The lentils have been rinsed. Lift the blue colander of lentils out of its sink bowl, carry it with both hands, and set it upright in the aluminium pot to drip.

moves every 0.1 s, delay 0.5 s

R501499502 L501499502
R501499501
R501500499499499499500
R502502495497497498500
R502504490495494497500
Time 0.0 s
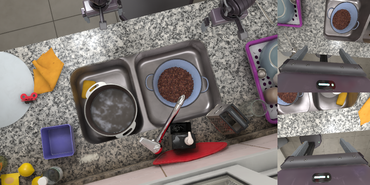C584 R468773352500600500403500475110e425690414 L572761339500600500403500475110e605686409

R503505485493492496500
R505506481490491495500
R507506476488490494500
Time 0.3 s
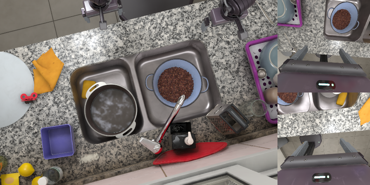C584 R468773352500600500403500475110e425690413 L572761340500600500403500475110e605686409

R509507472486489493500e484523495
R511506469484488493500e481529494
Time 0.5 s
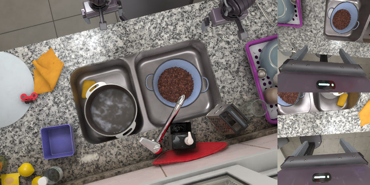C584 R468774350502600498404501473110e424691413 L572761340500600500403500475110e605686409

R512505466481488493500
R514504463479488493500
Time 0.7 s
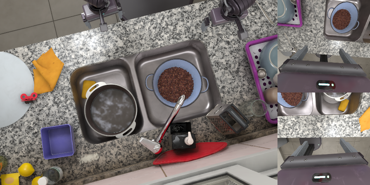C584 R469775347505600494406503467110e423693413 L572761340500600500403500475110e605686409

R515502461477490493500e485538493
R515500460476492494500e485542493
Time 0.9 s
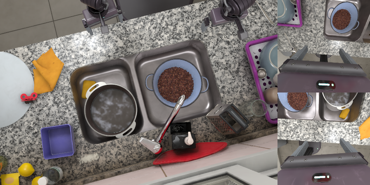C584 R470777341511598486409504460110e420696413 L572761340500600500403500475110e605686409

R516498460475494495500e489544491
R515496460474497496500e492547490 L501500501
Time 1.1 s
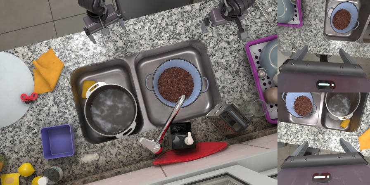C584 R473779334518595476413504451110e416703412 L572761340500600500403500475110e605686409

R513494462474500497500e495551489
R512494465476503499500
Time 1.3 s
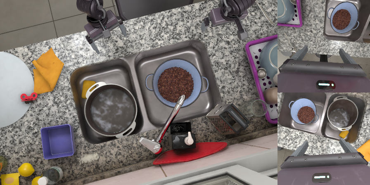C584 R475780326526589463418500443110e412709411 L572761339500600500403500475110e605686409

R511495468478506500500
R508498472481510501500
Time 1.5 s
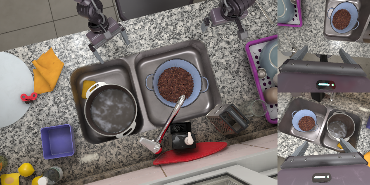C584 R479780316533580450422493438110e409718410 L572761340500600500403500475110e605686409

R507502478484512502500e513551487
R508505484488513502500e517547487
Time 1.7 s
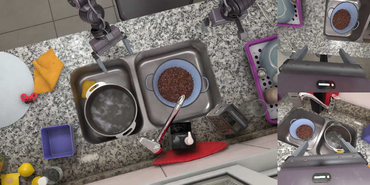C584 R482779307537568437423484438110e407728408 L572761339500600500403500475110e605686409

R509508490493514503500e522548486
R509513495498515502500e527548485
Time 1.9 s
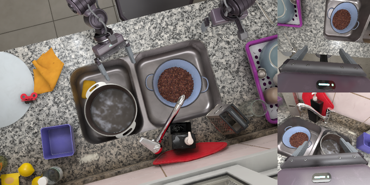C584 R485778299537555425422474443110e406740405 L572761339500600500403500475110e605686409

R509513498501516500500e530544486
R509513499504517496500e533539486
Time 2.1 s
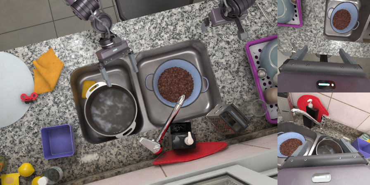C584 R486778292531544415418466453110e408752403 L572761339500600500403500475110e605686409

R508512500507518491500e534534486
R508513502508518487500e535529486
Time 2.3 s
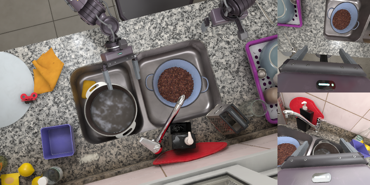C584 R488779288521536409415461465110e411761400 L572761339500600500403500475110e605686409

R509513504509518485500e535525487
R512513507510516486500e535522489
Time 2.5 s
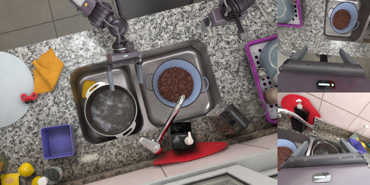C584 R490782286510534407412459475110e417772397 L572761339500600500403500475110e605686409

R515514510510514487500
R517514513511512488500
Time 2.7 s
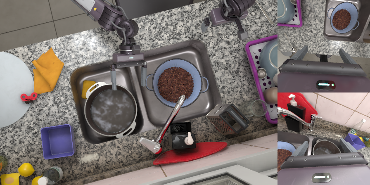C584 R492785286499537407409462485110e424781394 L572761339500600500403500475110e605686409

R518513514511510489500
R519511514510508491500
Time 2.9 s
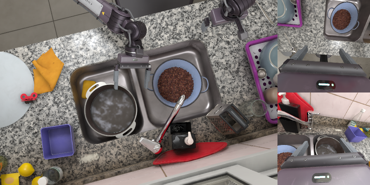C584 R493789286491544411404472496110e432787392 L572761339500600500403500475110e605686409

R519509513509507492500
R517507512508505493500e521504493
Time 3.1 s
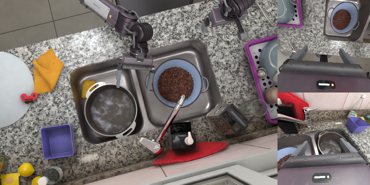C584 R496792287485552416402482507110e439792389 L572761339500600500403500475110e605686409

R514506511507504495500e517502495
R511504509505503497500e514502497
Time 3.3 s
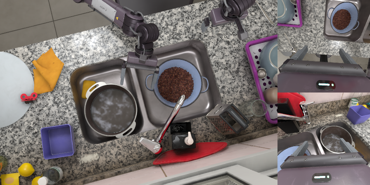C584 R500795290483560422402491515110e446796388 L572761339500600500403500475110e605686409

R508502507504502498500e510502498
Re506501498
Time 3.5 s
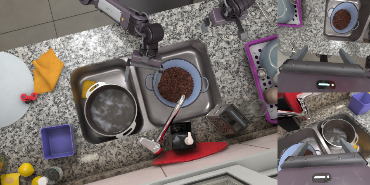C584 R504798292483568428402497521110e452798387 L572761339500600500403500475110e605686409

R501500502
hold
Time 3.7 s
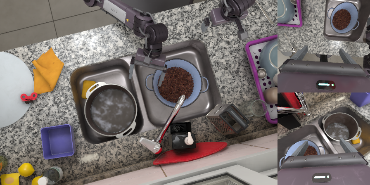C584 R508800295484573434403501525110e456799386 L572761339500600500403500475110e605686409

hold
hold
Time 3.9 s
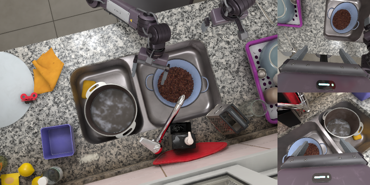C584 R510801297484576437404502527110e459800386 L572761339500600500403500475110e605686409

hold
hold
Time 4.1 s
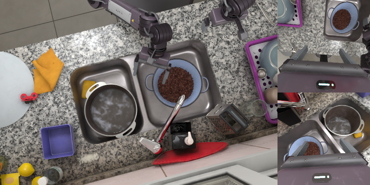C584 R511801297484578439404502528110e460800385 L572761339500600500403500475110e605686409

R501498502
hold
